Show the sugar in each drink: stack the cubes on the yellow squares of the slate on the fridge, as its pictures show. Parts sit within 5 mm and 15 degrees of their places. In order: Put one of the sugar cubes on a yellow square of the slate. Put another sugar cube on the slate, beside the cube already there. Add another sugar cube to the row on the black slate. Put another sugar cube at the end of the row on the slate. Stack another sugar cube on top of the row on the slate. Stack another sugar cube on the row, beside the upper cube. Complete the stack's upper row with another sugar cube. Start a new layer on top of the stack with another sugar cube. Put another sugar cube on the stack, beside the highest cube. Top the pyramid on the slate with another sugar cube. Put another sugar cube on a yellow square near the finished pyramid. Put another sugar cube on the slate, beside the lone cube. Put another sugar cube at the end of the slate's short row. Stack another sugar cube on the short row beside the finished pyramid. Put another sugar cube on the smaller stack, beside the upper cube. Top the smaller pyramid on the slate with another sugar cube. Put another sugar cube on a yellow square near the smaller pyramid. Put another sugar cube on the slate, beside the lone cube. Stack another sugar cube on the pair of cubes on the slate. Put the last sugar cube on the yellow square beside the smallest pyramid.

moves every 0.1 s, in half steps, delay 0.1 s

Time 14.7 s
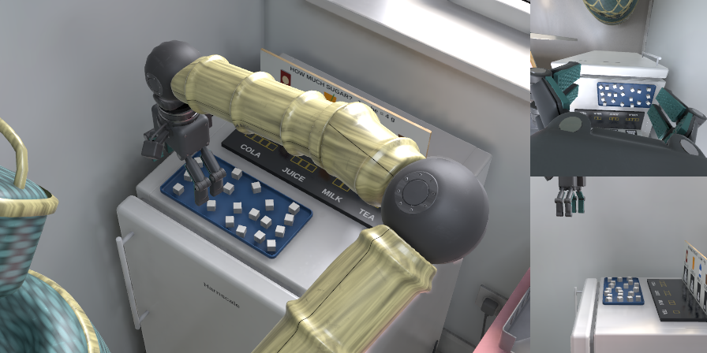C549 R465774487499600501436499577112e544689399

hold
B502500506
B508500520
R499502503 B516501538
R500504507 B521501551
B523501556
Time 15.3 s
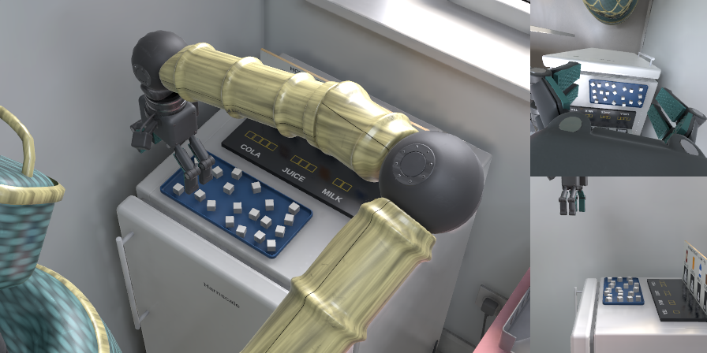C549 R458774494499600501430499571112e545689410

R497498499 B523501556
B519501547
B513501532
B507500515
R501498494
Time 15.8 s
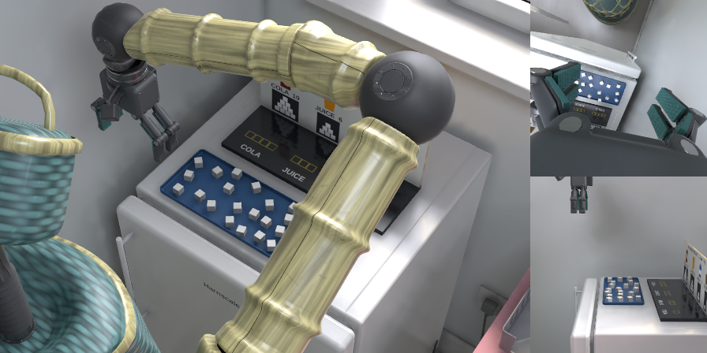C549 R443775508499600500419499559112e541689442

hold
hold
hold
hold
hold
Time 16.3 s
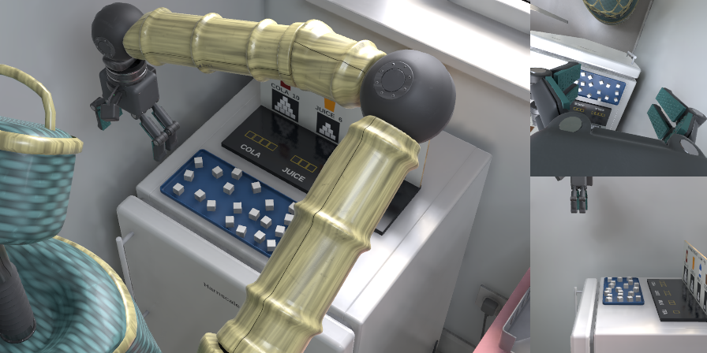C549 R443774509499600500419499559112e542689443

R505502516500492500495
R512506537499484498471
R518520555499478498500
R522534564500474500460
R525548569500470500500
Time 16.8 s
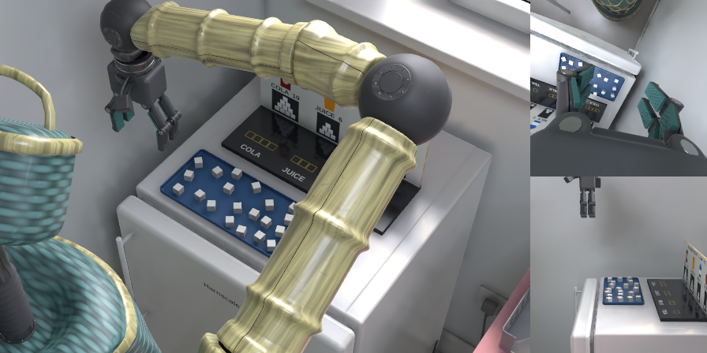C549 R446776516500600500413500550082e542694447

R525558569500470500464
R525568569502470499500
R525574569502470499477
R524582568502470499500e489558535
R524588568502470499500
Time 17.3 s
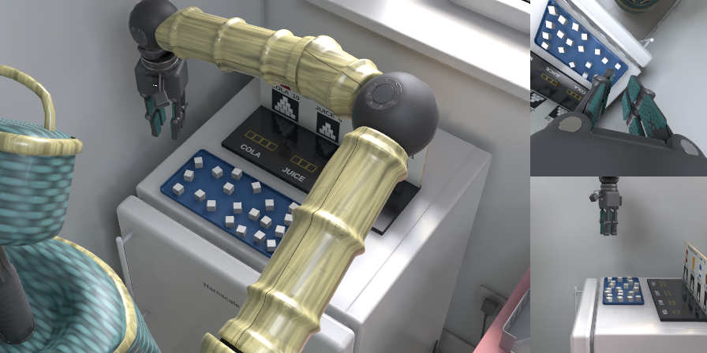C549 R453795537500600499402500521024e542711457

R525594569502470499500
R524600568503470501500
R524598563503472501500
R520590554502476499500
R513568539502482499500
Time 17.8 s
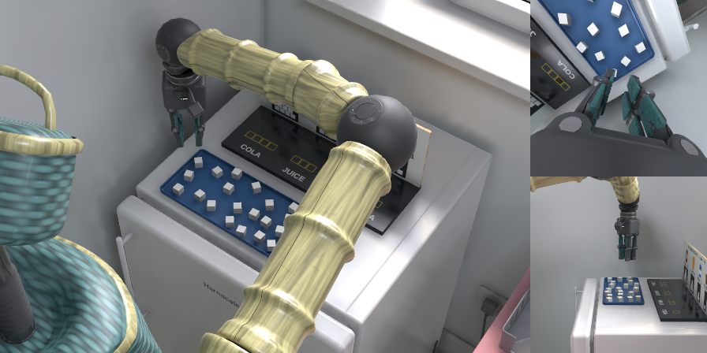C549 R460822554500600499400500494024e538731467

R507546526503488501500
R504524514503494501500
R502510503
R501502502
hold
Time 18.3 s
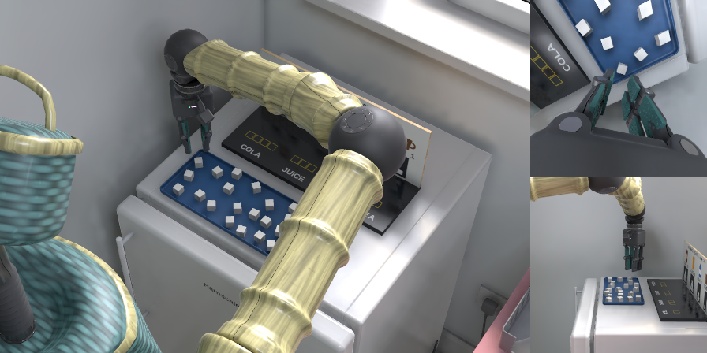C549 R462831559499600500401499486024e536739470

hold
hold
R501516497500498500500
R500532496
R499532498
R500522500
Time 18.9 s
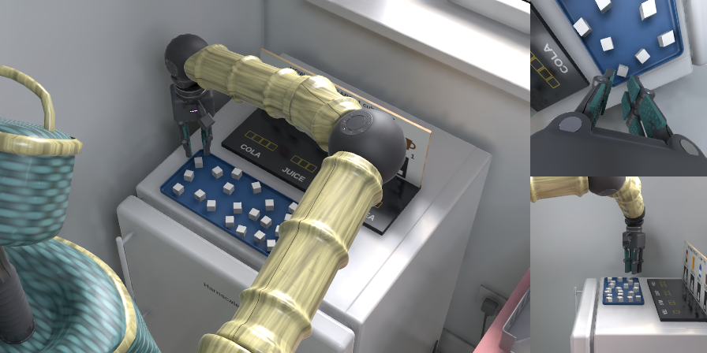C549 R462833559500600500401500485024e536741470

R499514498
R499510498500500500490
R500506500
hold
hold
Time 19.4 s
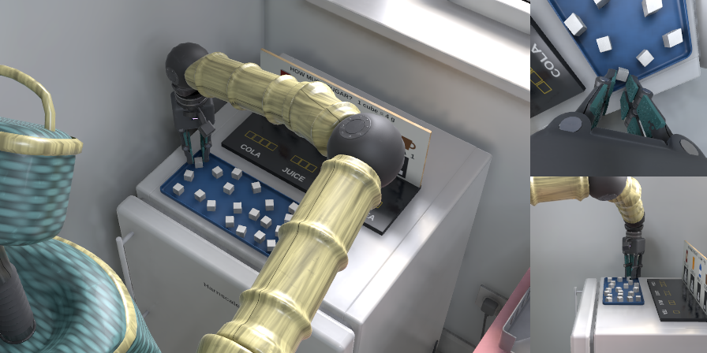C549 R462839559499600500401499485015e536744471

R500496500
R500482500
R503468501500498500500
R519470504500488500500
R540482510500474500500
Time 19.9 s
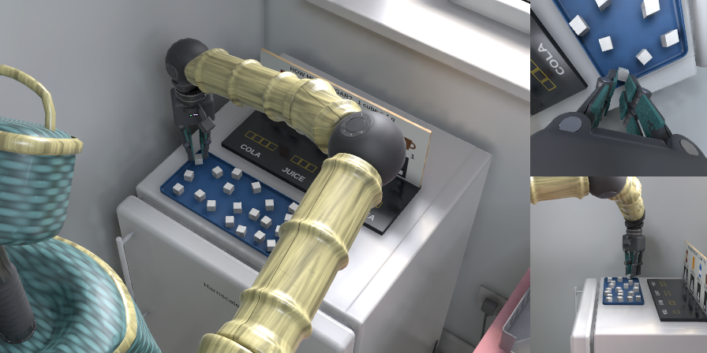C549 R462835559500600500401500484015e536742470

R561488518500460500500
R572490520500452500500
R557494516500464500500
R529498508500478500500e516528495
R507500503499488498500e522584493
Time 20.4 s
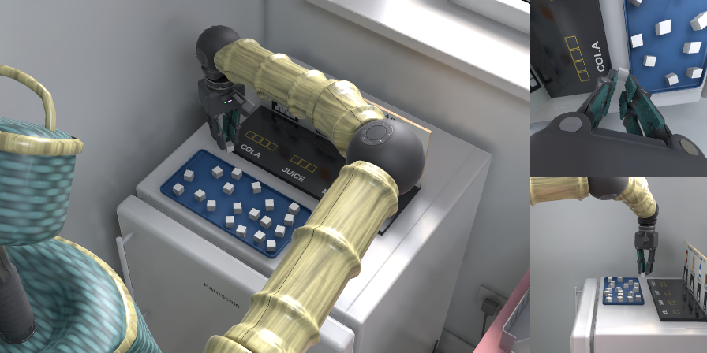C549 R476832563499600500411500455015e543743466

R504502502e522608493
R506502501e515562493
R502500499
hold
hold
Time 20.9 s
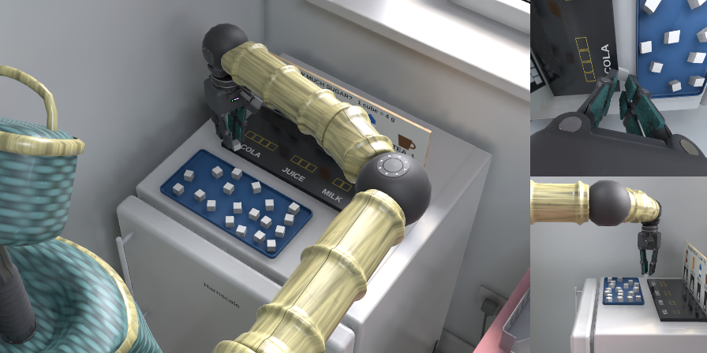C549 R480832564500600500414500448015e546759465

hold
hold
hold
hold
hold
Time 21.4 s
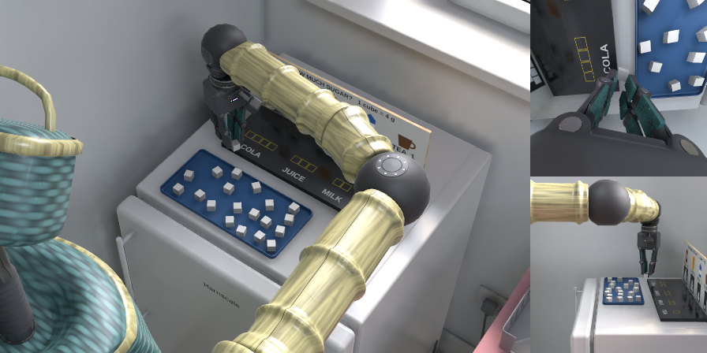C549 R479832564500600500414500449015e546759465

hold
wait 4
R503498501500514500500
R504498502502528499500
R507498503502542499500
R509496504501552502500
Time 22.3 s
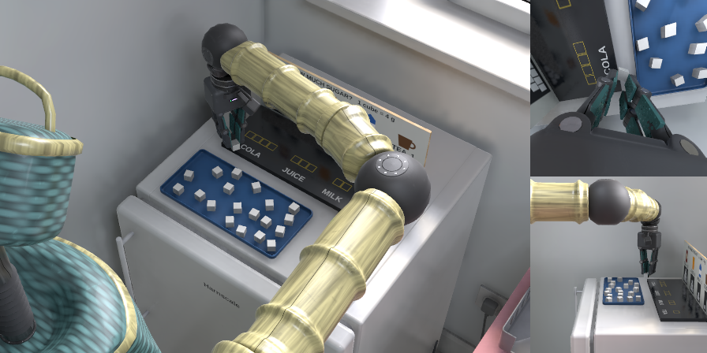C549 R480831564500600500408500462015e546759465

R509496504501556502500
R511496502500556500500
R511496502500556500500
R511496502500556500500e505504497
R510498501502556499500e505506497
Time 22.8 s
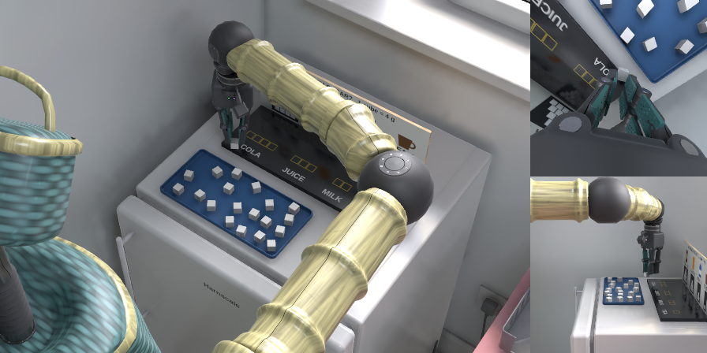C549 R483831565500600500401500515015e547758464

R510500501502554499500
R510498501500554500500
R510496501500556500500
R510498501500556500500
R512500500500556500500
